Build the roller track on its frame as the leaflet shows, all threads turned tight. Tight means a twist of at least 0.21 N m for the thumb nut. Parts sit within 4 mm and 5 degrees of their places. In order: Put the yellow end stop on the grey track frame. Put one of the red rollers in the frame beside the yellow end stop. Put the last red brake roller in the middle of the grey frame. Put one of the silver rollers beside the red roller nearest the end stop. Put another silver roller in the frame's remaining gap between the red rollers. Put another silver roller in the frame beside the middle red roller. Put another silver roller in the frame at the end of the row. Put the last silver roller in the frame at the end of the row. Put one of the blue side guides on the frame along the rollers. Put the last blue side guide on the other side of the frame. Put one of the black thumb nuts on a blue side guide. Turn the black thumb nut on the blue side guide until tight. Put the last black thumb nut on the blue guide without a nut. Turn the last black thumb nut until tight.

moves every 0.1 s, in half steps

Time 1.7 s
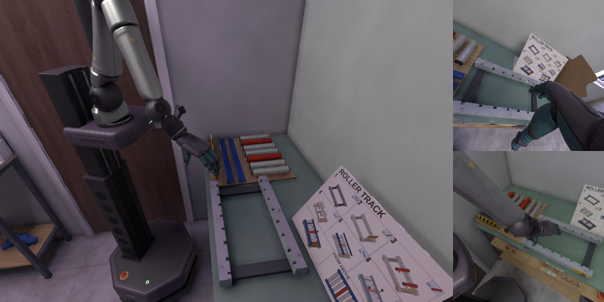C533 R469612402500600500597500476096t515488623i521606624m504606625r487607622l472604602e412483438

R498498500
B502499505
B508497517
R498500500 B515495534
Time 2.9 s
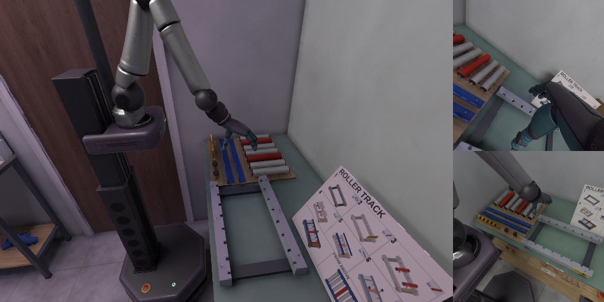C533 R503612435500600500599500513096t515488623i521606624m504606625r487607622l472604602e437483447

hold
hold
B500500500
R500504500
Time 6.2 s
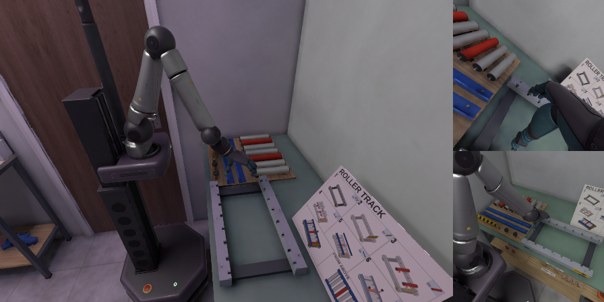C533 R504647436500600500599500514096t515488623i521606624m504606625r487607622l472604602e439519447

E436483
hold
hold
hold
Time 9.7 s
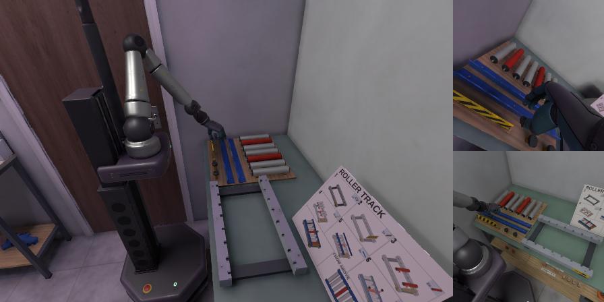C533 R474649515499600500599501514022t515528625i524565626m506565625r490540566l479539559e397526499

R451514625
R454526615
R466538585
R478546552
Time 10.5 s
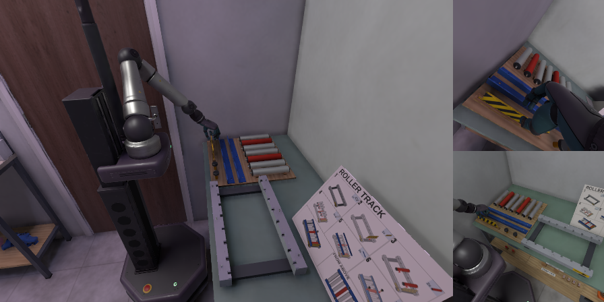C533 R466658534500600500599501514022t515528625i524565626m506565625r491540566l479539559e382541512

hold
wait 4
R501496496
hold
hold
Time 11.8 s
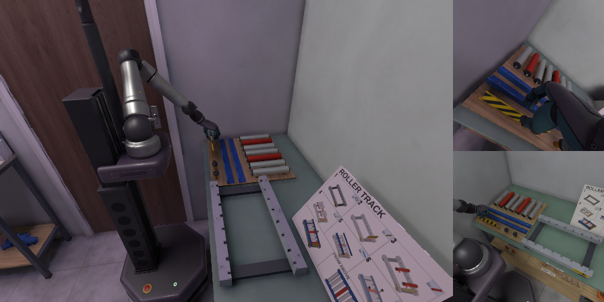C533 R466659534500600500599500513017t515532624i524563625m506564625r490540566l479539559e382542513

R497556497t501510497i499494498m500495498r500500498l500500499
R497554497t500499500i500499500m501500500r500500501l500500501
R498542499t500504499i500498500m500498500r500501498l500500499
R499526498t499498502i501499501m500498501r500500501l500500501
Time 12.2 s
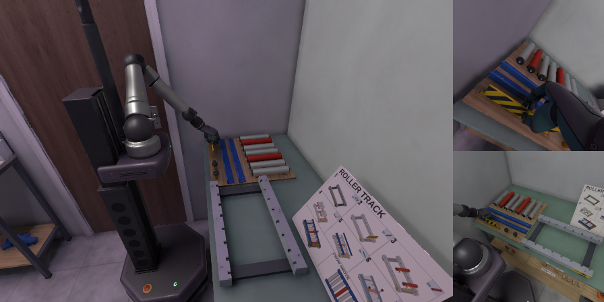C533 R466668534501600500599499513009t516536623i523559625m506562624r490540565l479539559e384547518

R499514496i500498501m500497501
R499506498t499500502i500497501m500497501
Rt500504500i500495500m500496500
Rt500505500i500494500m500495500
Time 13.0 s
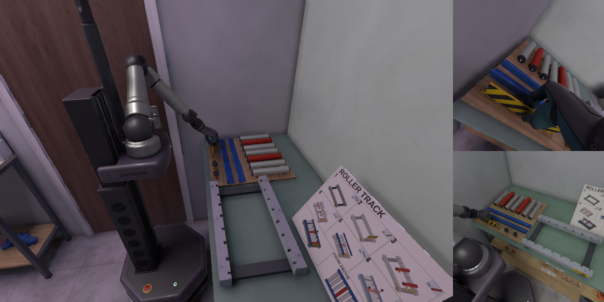C533 R466670534501600500599499513001t515537625i524553626m507554626r490540566l478539560e385549519

R499498498t502523491i497488496m499492495r500500497
R499486498t502523490i497488495m499491495r500500497l501500497
R499470498t502522491r500500497
R499448498i496488495r500500497l501500497
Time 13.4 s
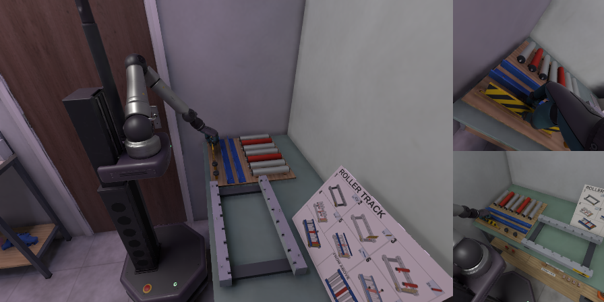C533 R466668534501600500599499513000t515539624i525553626m506553625r490540563l479539556e385548518

R499432498r500500497
R499432498r500500497l500500498
R499442498t503522491r500501497l500500498
R499464498
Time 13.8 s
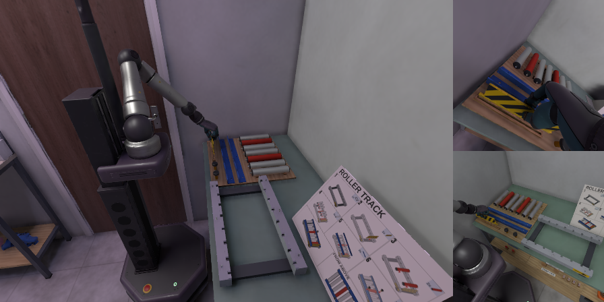C533 R466658534501600500599499513000t514540624i523553626m506554625r490540559l479539554e381542512

Rr500501498l500501498
hold
hold
Rr499501499l500501499
hold
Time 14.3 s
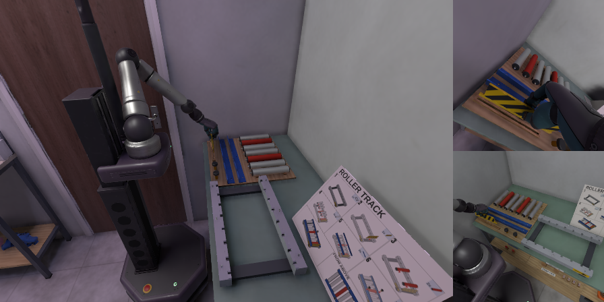C533 R466656534501600500599499513000t514540624i523553626m506554625r490541557l478541551e380541511

R501488496e502492493
R502472491500502500500r500502499l500501500e497482484
R508456469500508500500e492472473
R515448437500514500500e493468467
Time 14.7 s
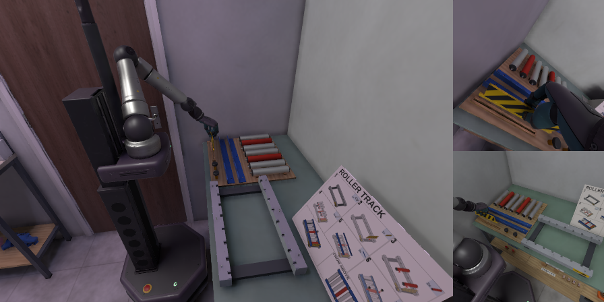C533 R466652533501600500599499512000t514540624i523553626m506554625r490543556l478542551e380538509

R525454405500522500500e499470469
R531470383500528500500e512476478
R535486369498532501500e525482486
R536494365498534499500e538484493
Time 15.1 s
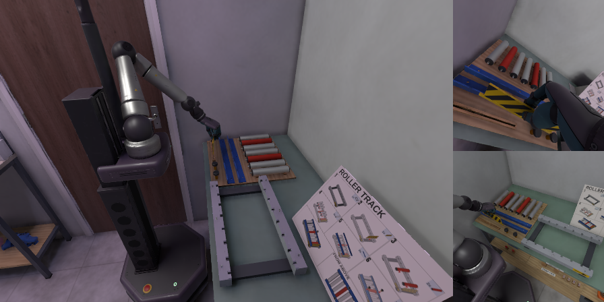C533 R472647513500600500600500495000t514540624i523553626m506554625r490543556l478542551e381533505

R537498362498534499500e549484496
R535498361498532499500e557484496
R535500361498532501500e565486496
R535500361498532501500e573486494
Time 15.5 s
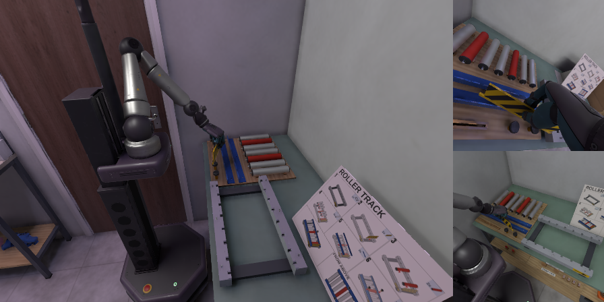C533 R477647493501600499598499479000t514540624i523553626m506554625r490543556l478542551e391530503

R537500360498534499500e582486489
R537498360498534499500e589486483
R535498363498534499500
R535500363500532500500
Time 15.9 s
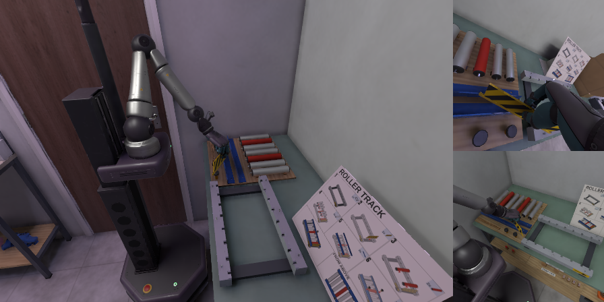C533 R484647468500600498591499458000t514540624i523553626m506554625r490543556l478542551e405527500

R535500363498532501500
R535500361498534501500
R535498361498534499500
R535498361498534499500
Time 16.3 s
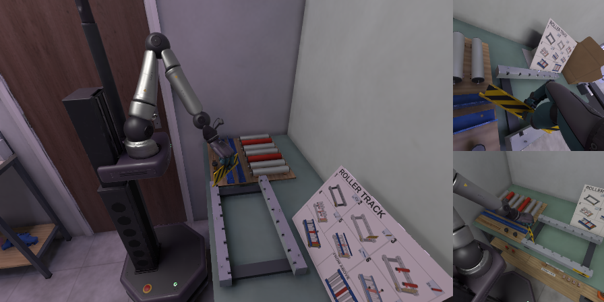C533 R490647445500600497581499442000t514540624i523553626m506554625r490543556l478542551e422526494

R535498361498532499500
R535498361498532501500
R535500361500532500500
R535500361500534500500
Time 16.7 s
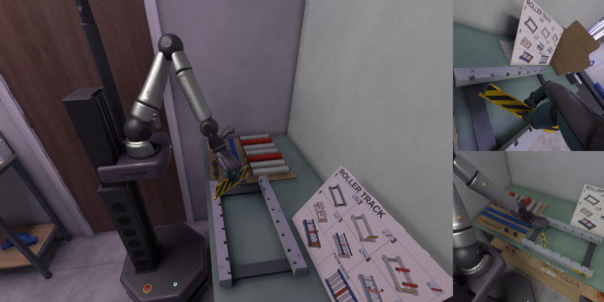C533 R496647426499600497571498430000t514540624i523553626m506554625r490543556l478542551e438527484

R534498359498534501500
R533498361498534501500
R533498361498534499500e575532443
R533500361498532499500e575540443
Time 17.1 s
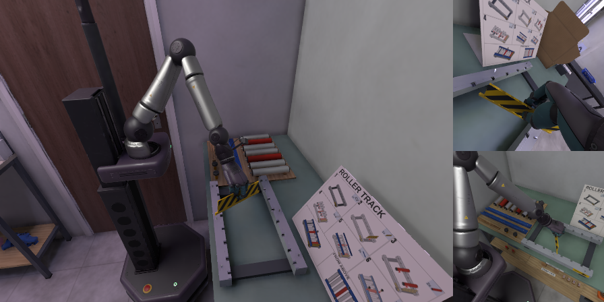C533 R503647400498600496554498416000t514540624i523553626m506554625r490543556l478542551e451530473

R535500361498532501500e573546444
R535498363498532501500
R535498363498534501500
R534498363498534501500
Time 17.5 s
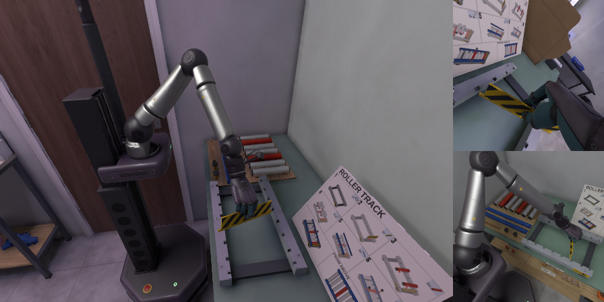C533 R509647377496600496537498407000t514540624i523553626m506554625r490543556l478542551e463538463

R534498363498534501500
R535498363500532500500
R534502365500532500500
R534510372498530499500
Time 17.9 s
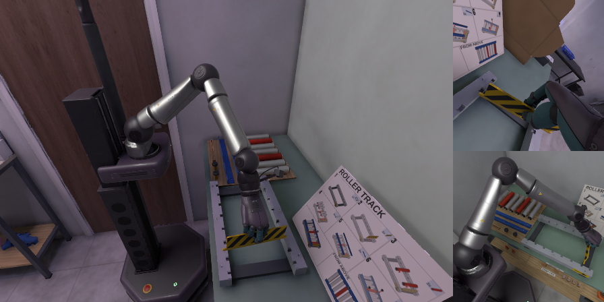C533 R514647358495600497521498402000t514540624i523553626m506554625r490543556l478542551e473549451

R526522395498526501500
R517534430
R508534462500510500500
R502522485499504498500
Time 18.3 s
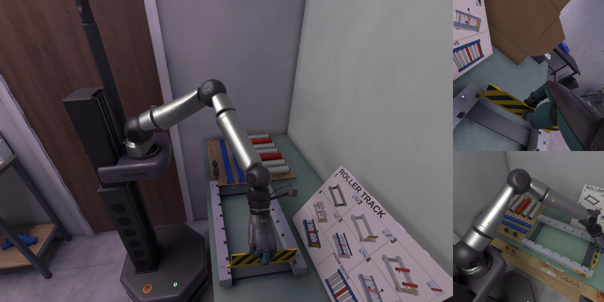C533 R518653343494600497509498400000t514540624i523553626m506554625r490543556l478542551e479560442

hold
hold
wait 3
R497498503
R495496504
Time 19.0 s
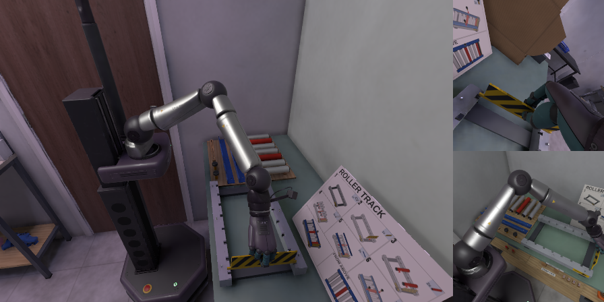C533 R518654343495600497509497400000t514540624i523553626m506554625r490543556l478542551e480561441

hold
R497496503
hold
hold
hold
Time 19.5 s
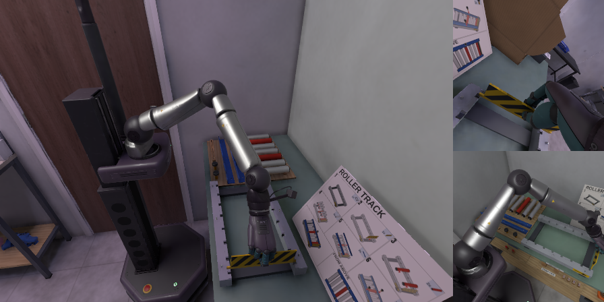C533 R518654343495600497509497400000t514540624i523553626m506554625r490543556l478542551e480561442

R499504502498500499500
R501510504
R501516504498500499500
R501518504498500499500
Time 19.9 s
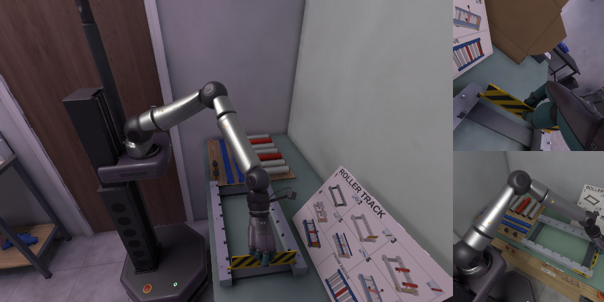C533 R518656344495600495509496400000t514540624i523553626m506554625r490543556l478542551e480562442

R502516501
R505512503499500498500
R502510501501500496500
R496512501502500491500
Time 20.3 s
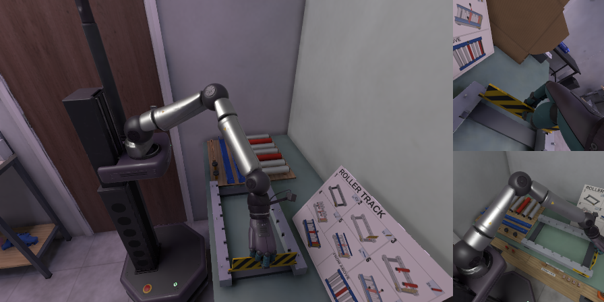C533 R519658344497600495509495401000t514540624i523553626m506554625r490543556l478542551e481564443

R494514500501500489500
R492514500501500489500
R494510500
hold
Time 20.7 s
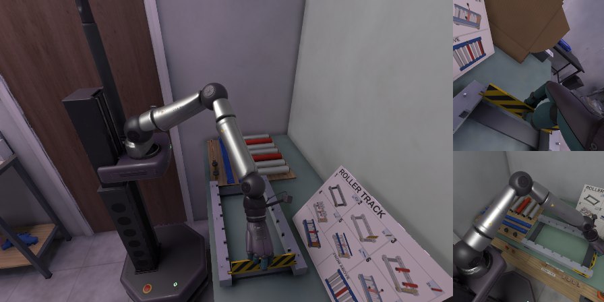C533 R518660344502600496509496400000t514540624i523553626m506554625r490543556l478542551e481563441

R496500501
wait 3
R498500501t502511496i499494498m500496498
Rt501500500i500499500m500499500
Rt500498500i500502500m500502500
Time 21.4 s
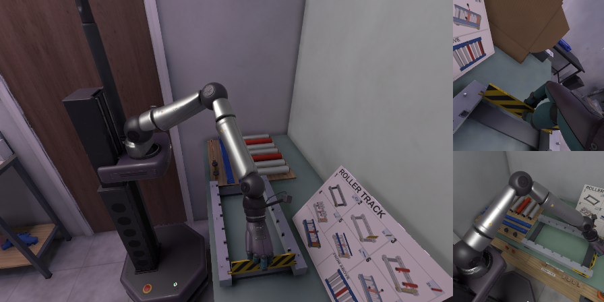C533 R518660344502600496509496400000t515539624i524553626m506554625r490543556l478542551e481563441

Rt500496500i500504500m500504500
Rt500492500i499511500m500510500r500499502l500499501
Rt500492500i500510499m500508500r500496503l501498505
Rt500496500i500506499m500504500r500499505l500499503
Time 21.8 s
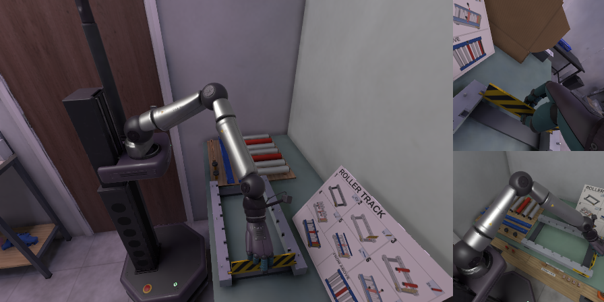C533 R518661344502600496509496400017t514531625i523562626m506563625r490541558l478541553e481563441

Rr500499503l501498503
Rr500501505l501498503
Ri500499500
R498486501r500501503
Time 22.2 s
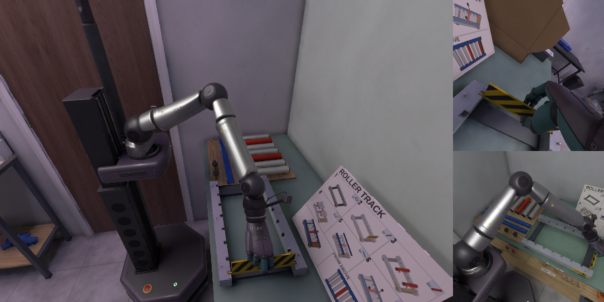C533 R518661344502600496509496400018t514530625i524564625m506563625r490541563l479538557e481563441

R498468501r500500502l500500502
R499440504500498500500
R499410511500496500500r500499501
R502402535500484500500t501488500i500512500m500512500r500499501l500501501
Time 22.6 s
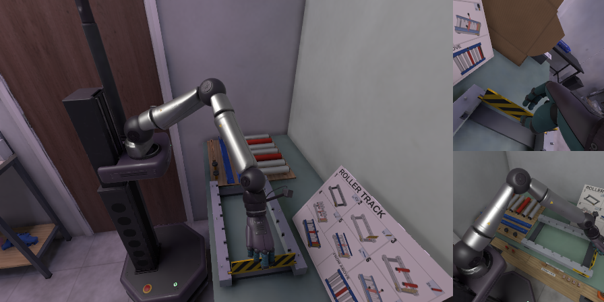C533 R518653344502600496510496401018t514530625i524563625m506563625r490541565l479538559e478558442

R503418574498468499500
R507448610498452499500
R510474635498442501500i500503500
R510490643498436501500t500499500
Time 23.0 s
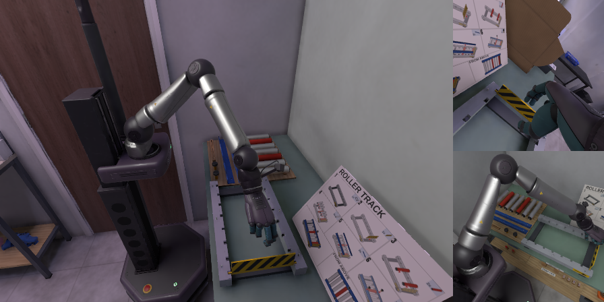C533 R520642359504600495532494405041t515519625i524575625m506575625r490540566l478539560e468542449

R510498643498436501500
R510500643498436499500
R510500645499436498500
R510500645499436498500
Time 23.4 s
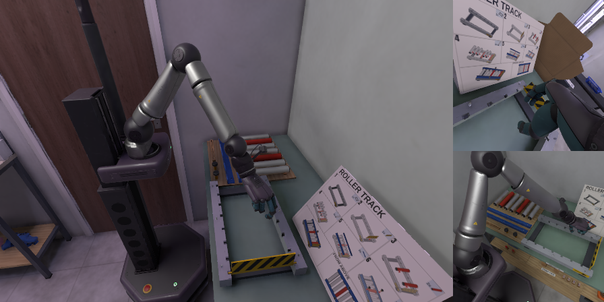C533 R522642383505600495564493423042t515518625i524575625m506575625r490540566l478539560e457530450

R510500643499436498500
R510500643499436498500
R510500643499436498500
R510500645501436498500
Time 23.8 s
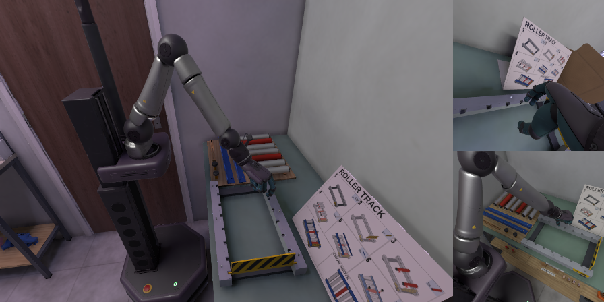C533 R523643404507600497585492447042t515518625i524575625m506575625r490540566l478539560e448524445

R510500645501436498500
R510500643501436498500
R512500642501436496500
R512500642501436498500
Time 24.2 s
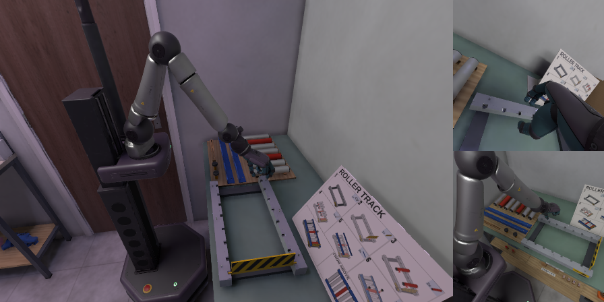C533 R526643430509600499599491486042t515518625i524575625m506575625r490540566l478539560e444522439

R512500642501436498500
R512500642501436498500
R509500641503436497500
R511500640503436497500
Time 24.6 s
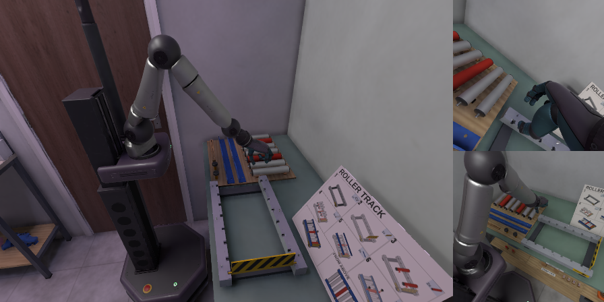C533 R528643454510599503597490523042t515518625i524575625m506575625r490540566l478539560e445524431

R511500640503436497500
R512500642501436498500
R512502642503436497500
R511500640503436497500
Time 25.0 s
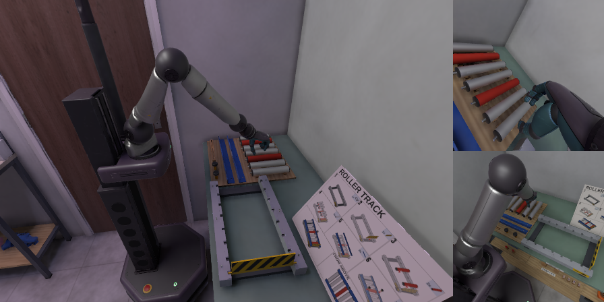C533 R530644478509599507582489556042t515518625i524575625m506575625r490540566l478539560e453533421

R513500640503436497500
R513498640503436497500
R513500640504436499500
R511500640504438499500
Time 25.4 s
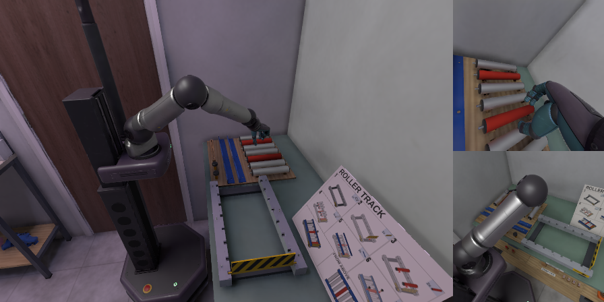C533 R532644502507599511556487582042t515518625i524575625m506575625r490540566l478539560e467552413

R511500640504438499500
R511500640504436499500
R512502642504436499500
R511514638504438499500
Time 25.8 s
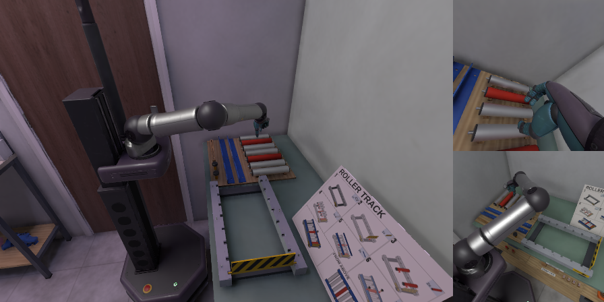C533 R535644525503599514523486596042t515518625i524575625m506575625r490540566l478539560e481574421

R509534633504440499500
R505562613504448499500
R503592584502462499500
R500600552502476499500
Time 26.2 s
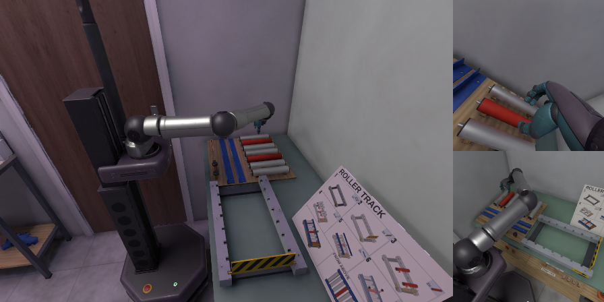C533 R536650544499599516495484599042t515518625i524575625m506575625r490540566l478539560e488592442

R499588527e501572548
R498562509e501550525
Re501532510
R499512498499500498500
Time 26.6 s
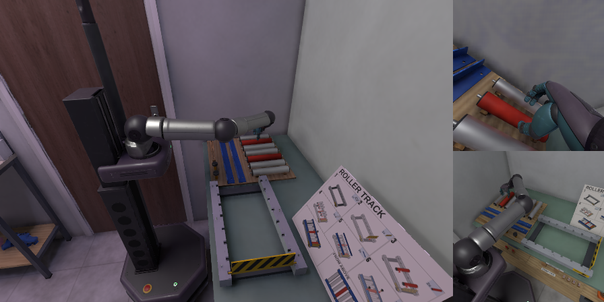C533 R536665549497599516487484598042t515518625i524575625m506575625r490540566l478539560e488601448

R499502498
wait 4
R499496496
hold
hold
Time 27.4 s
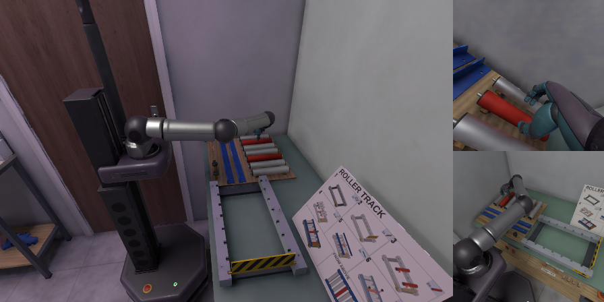C533 R536665549498599516487484598042t515518625i524575625m506575625r490540566l478539560e488602448

R497510497
R497522497
R496538495500498500500
R497544497t500506500i500496500m500495500
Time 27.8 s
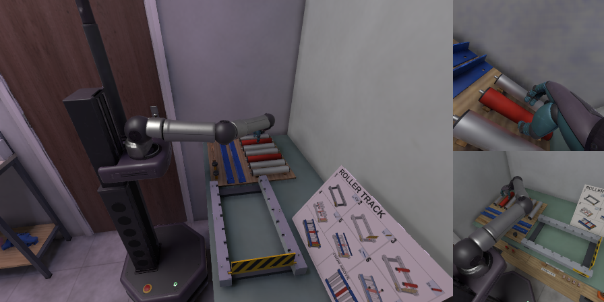C533 R536669548498599516487484598042t515518625i524575625m506575625r490540566l478539560e488604448

R497542497
R496534499t500505500i500496500m500495500
R498520499t500501500i500496500m500495500
Ri500501500m501500500
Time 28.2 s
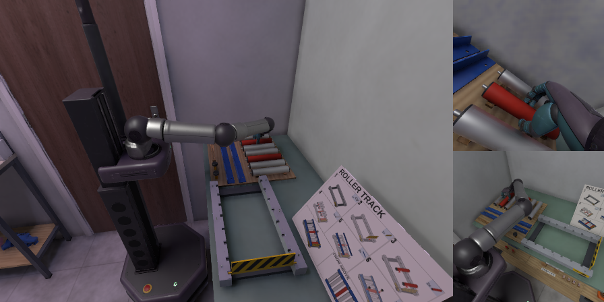C533 R536674549498599516487484598033t515522625i524570625m506570625r490540566l478539560e488607449

Rt501518496i499493499m500493498r500500499l501500499
R497504497t503534488i498485496m499486494r500500497l501500497
R497492497t505544480i498478493m499479491
R498476499t505542481r500500497l501500497
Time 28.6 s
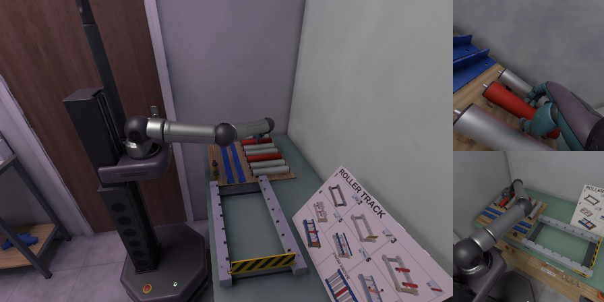C533 R536674548498599516486484598031t515525624i524571625m506571625r490540564l479539557e488607449

R498452499t505542481i498477493m499478491r500500497
R498430499r500500497l500500498
R497428497r500500497l500500498
R498440499
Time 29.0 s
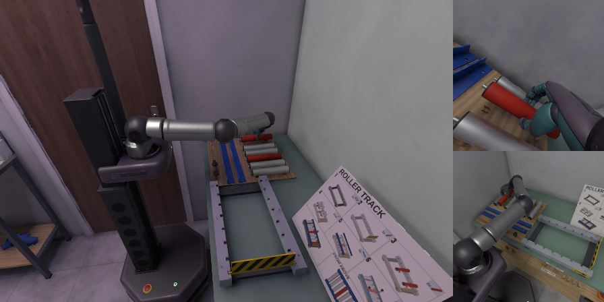C533 R536665548498599516486484598031t515525624i524570625m506570625r491540560l479539554e488602448

R499460498r500501497l500501498
hold
hold
Rr499501499l500501499
hold
